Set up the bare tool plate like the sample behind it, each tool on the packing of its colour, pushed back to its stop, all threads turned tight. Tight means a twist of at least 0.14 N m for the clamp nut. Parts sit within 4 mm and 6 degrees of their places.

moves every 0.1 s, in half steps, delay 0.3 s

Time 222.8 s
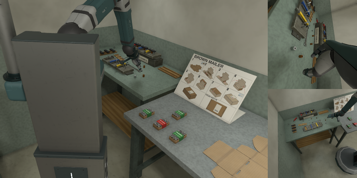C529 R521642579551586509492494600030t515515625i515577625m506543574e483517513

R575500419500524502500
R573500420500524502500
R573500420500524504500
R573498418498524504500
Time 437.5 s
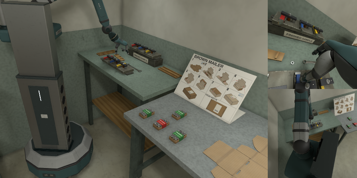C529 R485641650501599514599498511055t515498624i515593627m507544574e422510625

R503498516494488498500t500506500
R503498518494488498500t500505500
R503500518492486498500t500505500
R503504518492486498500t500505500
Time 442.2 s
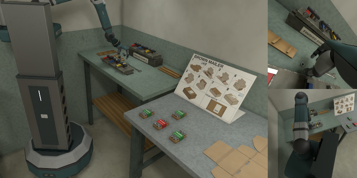C529 R487657660504600500593497538026t515518624i515574625m506544574e427525633

Ri500495500
Ri500495500
Ri500495500
Ri500495500
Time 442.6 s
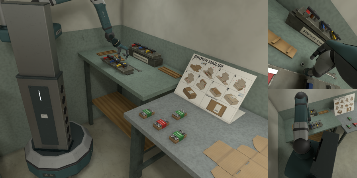C529 R487657660504600500593497538023t515518624i515568625m506544574e427525633

Ri500495500
Ri501495500
Rt500502500
Rt500507500i500496499m500500499
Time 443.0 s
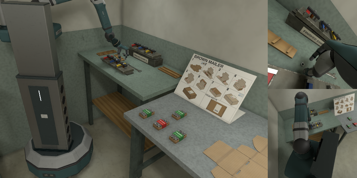C529 R487657660504600500593497538020t515518624i515562626m506544574e427525633

Rt500505500i500497500m499500500
Rt500506500i500498500
Rt500506500
Rt500506500
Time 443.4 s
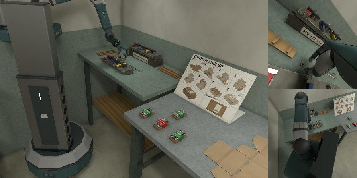C529 R487657660504600500593497538014t515521624i516557625m506544574e427525633

Rt500506500m501500500
Rt500506500
Rt500506500
Rt500505500
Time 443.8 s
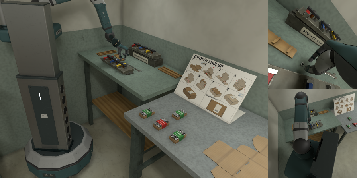C529 R487657660504600500593497538007t515528624i516556625m506544574e427525633

Rt500505500
Rt500503499i501497499
Rt500501500i500501500
Rt500502499i500498499
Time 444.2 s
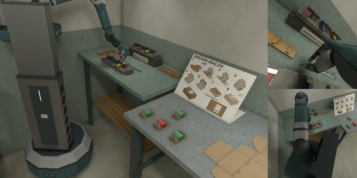C529 R487657660504600500593497538001t515534624i516556625m507544574e427525633

Rt500506498i500495498m500500498
Rt500507498i501493498m500500497
Rm500500497
Rt500502500i500498500m500500497
R500500498t500499500i500501500m500500497
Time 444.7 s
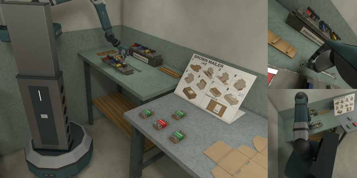C529 R487657660504600500593497538000t516539623i517552624m507544573e427525633

Rt500498501i499504501m500500503
R500498498
Rm500500502
Rm500500502
hold
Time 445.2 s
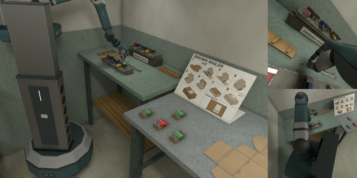C529 R487657660504600500593497538000t515538624i516554625m507543572e427525633

hold
R500508502
R498518506500498500500
R498526508
R498530508500498500500
R498526506
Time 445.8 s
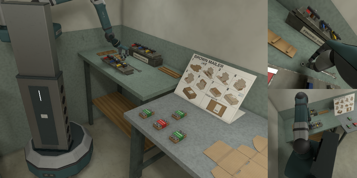C529 R487658660504600500593497538000t515538624i516556625m507543574e427525633

R500518504
R504510502
R510504505
R518504507i500501500
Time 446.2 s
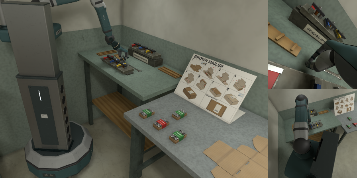C529 R487664661504600499592497539000t515538624i516556625m507543574e428530634

R523504509
R521504509
R518502507t500499501
R512502505
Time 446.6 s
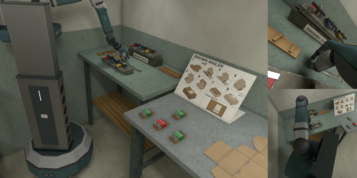C529 R489664662504600500592497539000t515538624i516556625m507543575e429532635

hold
Rt500499500
hold
Rt500498500i499502501
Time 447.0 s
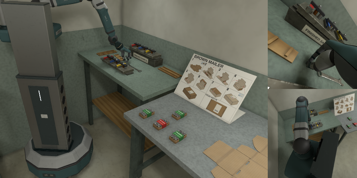C529 R493664664504600500592497539000t515537625i516557625m507543575e429533635

R500496500t500496500i499503501
R498488500i499503501
R500474500i500502500
R502462502t500500499i500500499
R504460502t500501500
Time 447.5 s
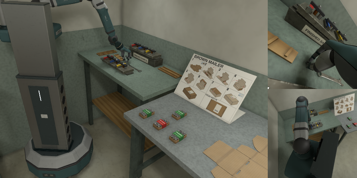C529 R493664664504600500592497539002t515535625i516559626m507543575e429533635

R508464504
R508472504
R506480502
R504488502
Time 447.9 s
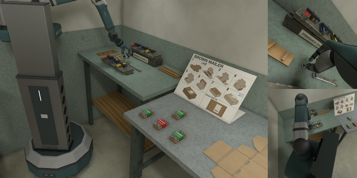C529 R493656664504600500592496539002t515534624i516559625m507544575e427528634

hold
R500500500
hold
hold
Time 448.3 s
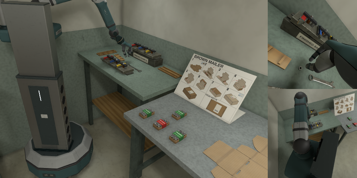C529 R494653665504600500592497539002t515534625i516559625m507544575e426525634

Rt500497500i499504501
Rt500486502i499517503
Rt500470502i498530502
Rt501462499i499536498
Rt501469497i501531495
Rt500479496
hold
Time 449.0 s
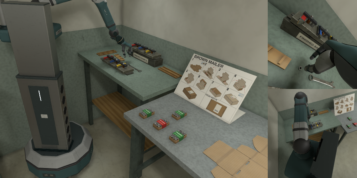C529 R494653665504600500592497539023t515521627i514575628m507544575e426525634

hold
hold
R500498500t500503501i500494502
R500494500t500512501i500481497
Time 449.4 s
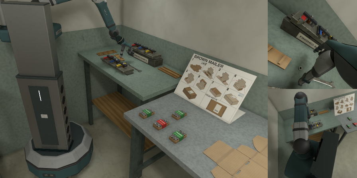C529 R494653665504600500592497539070t515489623i515605623m507544575e426525634

R500492500
R500490500t500512500i500486491
R498492500498498500500t501509496i501488485
R498494500498496498500t500511490i501489488
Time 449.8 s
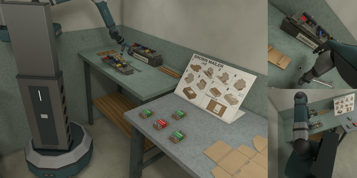C529 R494652665504600500592497539058t515495625i515592624m507544575e426524634

R498504498498496498500t501512483i501490492
R498516498496496498500t500510486i501491498
R498524498496496500500t501510491i501495500
R496526498496496500500t501510497i501495500
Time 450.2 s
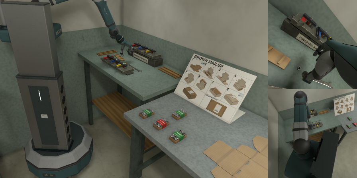C529 R494651665505600499591496540035t516509618i516576609m507544575e426523634

R496526498496496498500t501509499
R496522498496496498500t500500499i500498499m500500499
R496522498496496498500t500499500i500499500
R498520498498496498500t500501500
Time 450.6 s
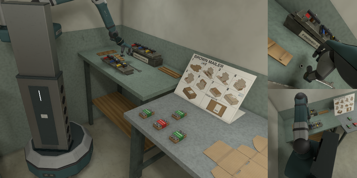C529 R494656664505600496590497543019t517522607i517568608m507544575e427526634

R498518500498496500500
R498516500498498500500t501504500m500500501
R498514498498498500500t500501499i500498499m499500500
R498512498498498500500t500502500i500499500
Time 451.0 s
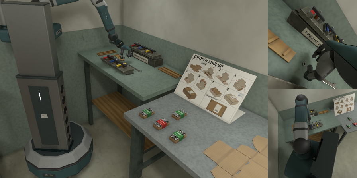C529 R493660663507600494589497546016t517524607i517567608m507544574e428530635

R498510500t500502499i500498499
R500508500498498498500t500504499i500497499m500500497
R500504500t500501500i500501500m500500501
R500504500t500499501
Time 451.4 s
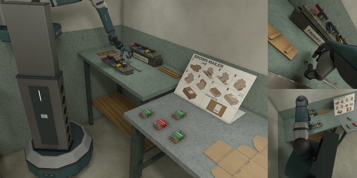C529 R493663663507600493588497548013t517526606i518566607m506543574e429532635

R500502500500500500500m500500502
hold
hold
R500508500
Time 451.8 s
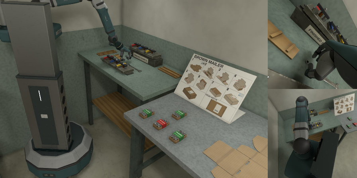C529 R493664663508599493587497549012t517528606i518566607m506543574e429533635

R500516502
R500522502
R500520502
R500516500
R500512500
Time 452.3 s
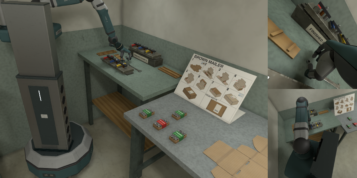C529 R493666663507599493587497549013t517527607i518567607m506543574e429535635

hold
hold
hold
Rt500505500i500496501
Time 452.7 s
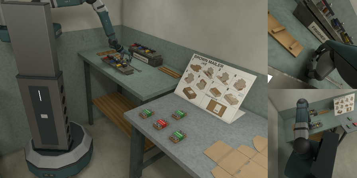C529 R493670663508599493587497549013t517527606i518567607m506543574e430538636

hold
Ri500495500
Ri501495500
R498502500i501495500
Rt500498500i500495500
Rt500496500i500495500
